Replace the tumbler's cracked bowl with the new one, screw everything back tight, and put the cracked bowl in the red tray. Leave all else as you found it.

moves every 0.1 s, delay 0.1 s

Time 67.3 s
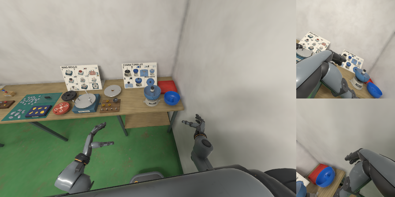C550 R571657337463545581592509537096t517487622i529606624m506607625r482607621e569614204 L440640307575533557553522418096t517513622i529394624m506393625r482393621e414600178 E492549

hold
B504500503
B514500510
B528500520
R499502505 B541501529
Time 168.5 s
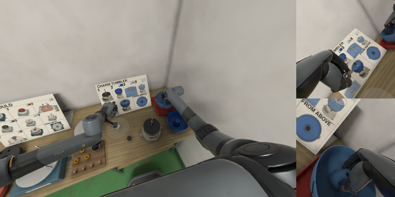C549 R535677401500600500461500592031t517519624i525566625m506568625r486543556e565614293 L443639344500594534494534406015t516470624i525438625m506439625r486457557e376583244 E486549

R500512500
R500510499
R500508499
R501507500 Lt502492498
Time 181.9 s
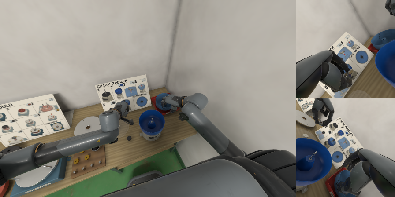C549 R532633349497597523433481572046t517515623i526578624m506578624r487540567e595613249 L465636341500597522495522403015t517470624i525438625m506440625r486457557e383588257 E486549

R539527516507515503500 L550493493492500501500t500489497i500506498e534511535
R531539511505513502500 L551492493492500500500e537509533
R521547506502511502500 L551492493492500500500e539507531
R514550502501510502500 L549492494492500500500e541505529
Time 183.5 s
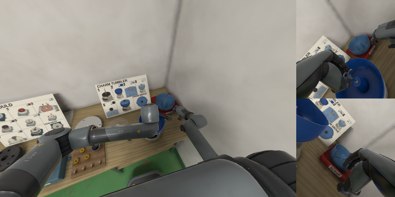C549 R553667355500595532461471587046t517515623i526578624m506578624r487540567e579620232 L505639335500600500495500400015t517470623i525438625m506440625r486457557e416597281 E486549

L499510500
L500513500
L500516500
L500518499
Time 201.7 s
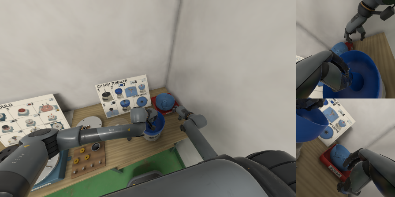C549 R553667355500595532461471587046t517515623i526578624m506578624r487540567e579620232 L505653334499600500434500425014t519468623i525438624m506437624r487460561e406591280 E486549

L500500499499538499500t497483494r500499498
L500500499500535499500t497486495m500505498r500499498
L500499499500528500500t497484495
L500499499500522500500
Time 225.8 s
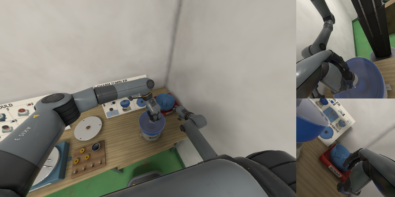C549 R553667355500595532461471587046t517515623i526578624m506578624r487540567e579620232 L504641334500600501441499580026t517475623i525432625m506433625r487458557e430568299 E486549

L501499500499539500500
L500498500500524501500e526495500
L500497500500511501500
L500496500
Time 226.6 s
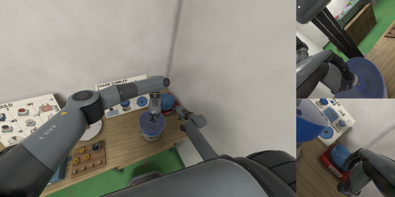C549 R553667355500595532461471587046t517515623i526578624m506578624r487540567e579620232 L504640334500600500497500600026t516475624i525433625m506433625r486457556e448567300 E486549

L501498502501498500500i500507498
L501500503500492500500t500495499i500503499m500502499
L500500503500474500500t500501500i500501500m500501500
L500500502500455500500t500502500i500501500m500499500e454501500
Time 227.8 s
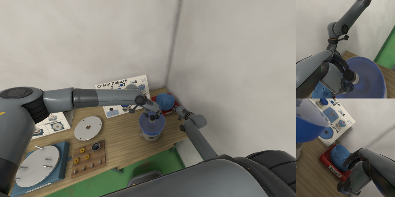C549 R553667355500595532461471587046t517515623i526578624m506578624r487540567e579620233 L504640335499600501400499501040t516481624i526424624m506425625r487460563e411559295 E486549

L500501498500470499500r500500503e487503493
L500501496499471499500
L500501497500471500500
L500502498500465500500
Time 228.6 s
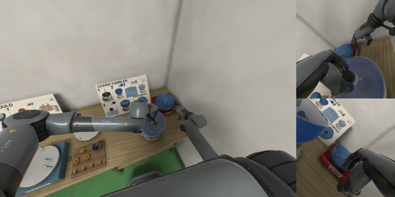C549 R553667355500595532461471587046t517515623i526578624m506578624r487540567e579619232 L505640335500600499456500410039t517481624i526426625m506426625r487460567e405576287 E486549

L501501500501443501500e544531505
L501501499500452501500t500494500i499505500m500506500
L501500499500467502500t500489500i499511500m500512500
L501500499500483502500t500497500i500501500m500502500
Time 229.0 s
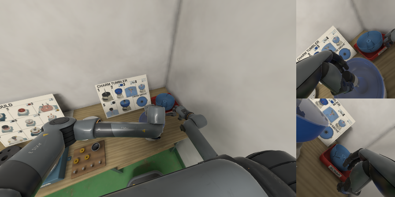C549 R553667355500595532461471587046t517515623i526578624m506578624r487540567e579620232 L505640335501600500523500403036t517480624i526427625m506427625r487460567e420589288 E486549

L500500499500496501500t501495498i500500499m500500498r500500498
L499501500500514500500t502490497i500501499m500502497r500500497
L498501500500536500500t501489497i500503499m500505498e467480500
L498500500500551500500t500489498i500505499m500506499r500500497
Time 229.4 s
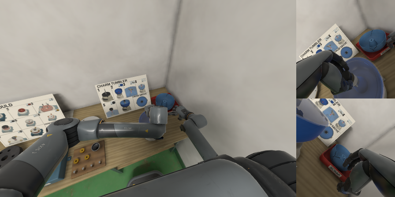C549 R553667355500595532461471587046t517515623i526578624m506578624r487540567e579620232 L505640335500600501523500403028t518475623i526431624m506431624r487460564e423590288 E486549

L497500501499556500500r500500497
L497500501499557500500r500500497e463465497
L497500501499557499500r500500497
L496500502500552499500e485454506
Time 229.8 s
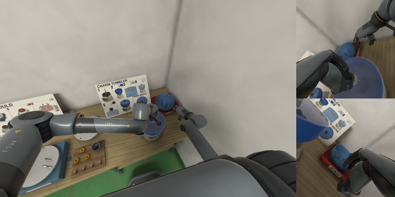C549 R553667355500595532461471587046t517515623i526578624m506578624r487540567e579620233 L505640334499600500445499417026t518475623i525432624m506431624r487460561e407578288 E486549

L497499503500541499500r500499497
L497499503500533499500
L498499504500531499500
L498499505500530499500t498490497r500499499
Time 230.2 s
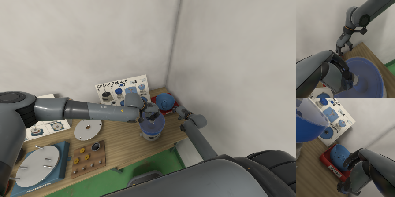C549 R553667355500595532461471587046t517515623i526578624m506578624r487540567e579620233 L504640334500600500408500462026t518474623i525432624m506431624r487459558e405560292 E486549

L498499505500528500500e514489508
L499499504500527500500e507515503
L500499503500529500500
L499499503500538500500
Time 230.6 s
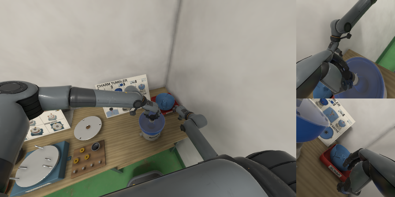C549 R553666355500595532461471587046t517515623i526578624m506578624r487540567e579620233 L504640335499600500400499503026t518474623i526431624m506432624r487458557e410554295 E486549

L500499502499547500500t498491499i500507499r500499499
L501499502499553499500e543520511
L501499502499556499500
L501499502500557499500e562505511
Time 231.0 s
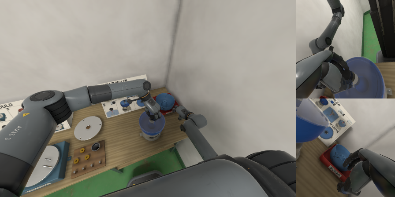C549 R553666355500595532461471587046t517515623i526578624m506578624r487540567e579620233 L504640335500600501418499558026t517473623i526430625m506431624r486457556e422565298 E486549

L501499502500557500500
L501499501500546500500
L501499501500531500500t499494498
L501499501500515500500t500497499i500503499m500503499
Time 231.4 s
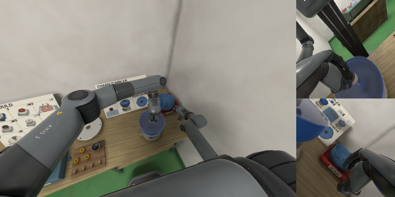C549 R553667355500595532461471587046t517515623i526578624m506578624r487540567e579620232 L504640335500600500487500599026t516473623i526430625m506431625r486457556e444567300 E486549

L500499501500503500500t501500500i500499500m500499500
L500500501500482500500t500501500e485497502
L500500500500460500500t500502500i500498500m500498500
L499500500500447500500t500502500i500499500m500498500
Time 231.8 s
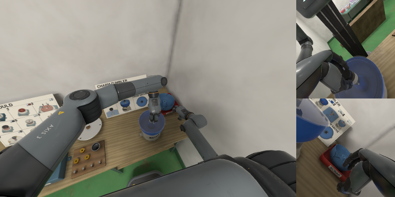C549 R553667355500595532461471587046t517515623i526578624m506578624r487540567e579620232 L504640336500600501477499597030t516474623i526427625m506429625r486457556e446567300 E486549

L497499499500443500500t500504500i500497500m500496500e439497494
L498499499500443499500i500497500m500498500e441488490
L500499498500444499500
L501499498499452499500r500500501
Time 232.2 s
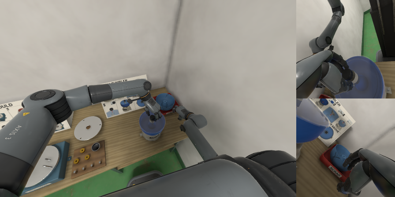C549 R553667355500595532461471587046t517515623i526578624m506578624r487540567e580619232 L504640336499600501413498549036t516477623i526424625m506426625r486457556e423564298 E486549

L502499498500462499500t500502500i500501500r500501503e478473494
L501500499500468499500i500502500r500501505e491464499
L500500500500471499500r500501505
L499500500500473499500i500502500r500501505e499475499
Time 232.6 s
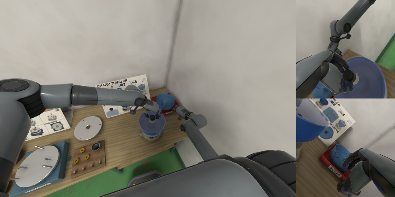C549 R553666355500595532461471587046t517515623i526578624m506578624r487540567e579619232 L504640335499600500400499495037t516479623i526425625m506426625r487458560e412553296 E486549

L500500498500475499500t501501501r500501505e489500495
L501500496500476499500r500501504
L500501498500476500500t500501500r500501503
L499502500500473500500
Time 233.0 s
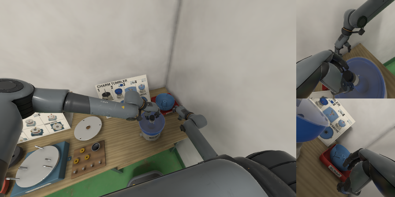C549 R553667355500595532461471587046t517515623i526578624m506578624r487540567e579620232 L504640334499600499409499459038t517480624i526426625m506426625r487459566e408551294 E486549

R500500500 L501501500501462500500
L502500499501450500500
L502500500501444500500e517543497
L502500500501443501500
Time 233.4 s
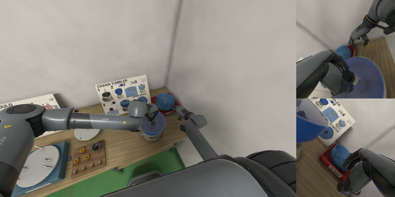C549 R553667355500595532461471587046t517515623i526578624m506578624r487540567e579620232 L504640334500600499449500414038t517481623i526426625m506426625r487460567e405571289 E486549

L502500501501443501500
L502500500500447501500t500497500i500504500m500504500e543527506
L501500499500460502500t500491500i499510500m500510500
L500500499500476502500t500498500i500501500m500501500
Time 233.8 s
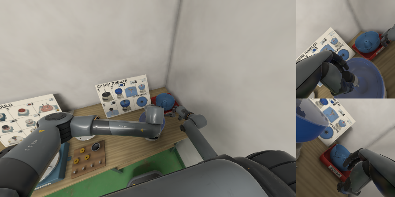C549 R553667355500595532461471587046t517515623i526578624m506578624r487540567e579620232 L505640335501600500525500403035t517479623i526428625m506428625r487460567e419584290 E486549

L500501499500491501500t501495499i500502499m500501499r500500499
L500501499500506501500t501491498i500502499m500503498r500500497
L499500500500528500500t501488498i500505499m500505498
L499500501500547500500r500500497e459474498
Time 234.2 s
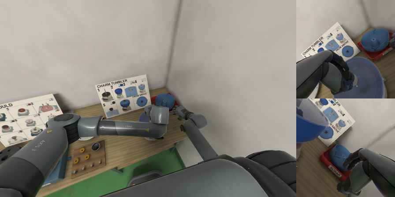C549 R553667355500595532461471587046t517515623i526578624m506578624r487540567e579620232 L505640335500600500529500404028t517475623i525431624m506431624r487460565e424587291 E486549

L497500500500556500500t500488498i500506499m500506499r500500497
L497499501499557499500t500487497r500500497e461467494
L497500501499557499500t500488497r500500497
L497500502500554499500m500506498r500500497e483455503
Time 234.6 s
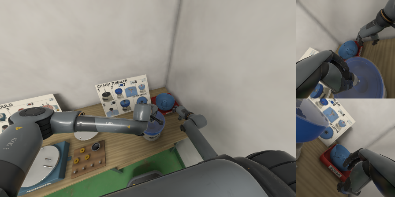C549 R553667355500595532461471587046t517515623i526578624m506578624r487540567e579620233 L505640334499600500452499412026t518475623i525432625m506432625r487460561e408576290 E486549

L497499502500543499500
L498499503500532499500r500499498
L498499503500528499500
Re500500499 L498498504500527499500e520458512
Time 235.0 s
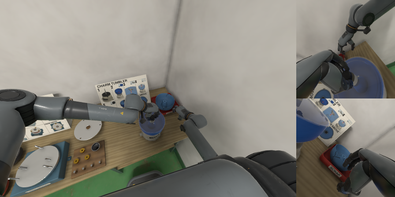C549 R553667355500595532461471587046t517515623i526578624m506578624r487540567e579620233 L504640334500600500411500455026t518475623i525432625m506432624r487459558e405558292 E486549

Re500500499 L498499505500525500500t498488497r500499499e518474509
L499498504501524500500e507502503
L499498504501524500500e498524499
L499499504500524500500e499535498
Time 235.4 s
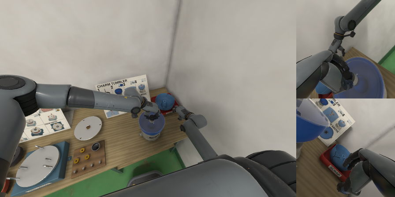C549 R553667355500595532461471587046t517515623i526578624m506578624r487540567e579620233 L504641334499600500401500490026t518475623i525432625m506432624r487458557e410550296 E486549

L499499504500527500500e505539499
L499499504500539500500e519536503
L500499504500551500500e538527510
L501499505499556499500t497490498i500508498r500499499e551513513
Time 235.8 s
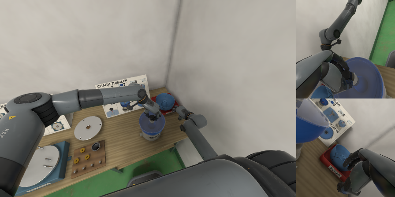C549 R553667355501595532461471587046t517515623i526578624m506578624r487540567e579620233 L504641335499600501408499539026t518474623i526431625m506431625r487458557e414565296 E486549

L501499504499556499500e559505513
L502499504500557499500e563498509
L503498503501553500500e561493506
L503498502500540500500
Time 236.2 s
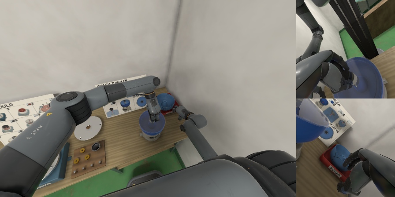C549 R553667355501595532461471587046t517515623i526578624m506578624r487540567e579620233 L504641335500600500466500594026t517473623i526431625m506430625r486457556e436568300 E486549

L503498502500525500500
L502499502500512500500
hold
hold
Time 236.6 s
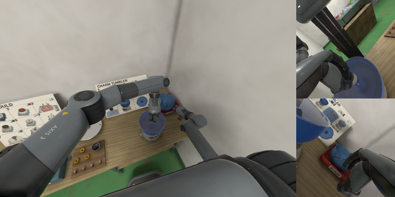C549 R553666355500595532461471587046t517515623i526578624m506578624r487540567e579620233 L504640335500600500497500600026t516473623i526431625m506430625r486457556e449567300 E486549

hold
L503498501501498500500t500496499i500504499m500504499
L502498501501493499500t500501500i500499500m500500501
L502499501500474499500m500499500e475499502
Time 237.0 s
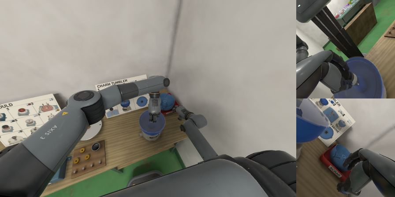C549 R553667355500595532461471587046t517515623i526578624m506578624r487540567e579620233 L504640335499600500495500600027t516474623i526430625m506429625r486457556e449567300 E486549

L502499501500454500500t500502500i500499500m500499500
L500500501500445500500t500502500i500499500m500498499e442499496
L498499500500444499500t500504500i500498500m500496500
L498499499500443499500t500504500i500497500m500497500e441490488
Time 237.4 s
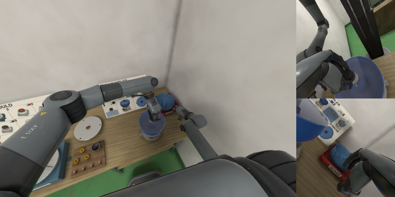C549 R553667355500595532461471587046t517515623i526578624m506578624r487540567e579620232 L504641335498600501435498576032t516476623i526427625m506427625r486457556e432567300 E486549

R499500500 L499499499500444499500
L501499498500453499500e463478489
L502499498500464498500e482470496
R501500500 L502500499500469499500t500501500i500501500r500500501
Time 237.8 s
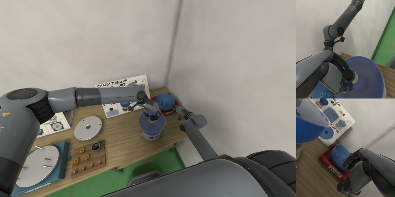C549 R553666355500595532461471587046t517515623i526578624m506578624r487540567e579620233 L504640335498600500401498513038t516479623i526424625m506425625r486457556e413561296 E486549

L500500501500470499500m500501499r500501505
L500499499500473499500t501501500r500503506e490491496
L500499497500474499500r500502507
L500501497500474499500r500501505
